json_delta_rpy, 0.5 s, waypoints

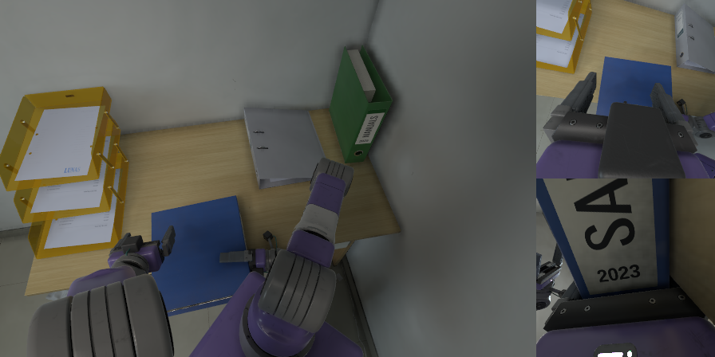R 265 -195 37, 80 60 -4, -2 -3 -100, 94. L 394 -101 269, 52 -56 -64, -71 -70 4, 94. Camera 10 -56 952, 30 -43 -85, -82 -58 0

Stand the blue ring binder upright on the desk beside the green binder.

{"right": {"position": {"x": -0.2, "y": -0.2, "z": 0.3}, "rotation": {"roll": 0.0, "pitch": 0.0, "yaw": 0.3}, "grip": 0.59}, "left": {"position": {"x": 0.1, "y": 0.2, "z": -0.6}, "rotation": {"roll": 0.5, "pitch": 0.5, "yaw": 0.2}}}
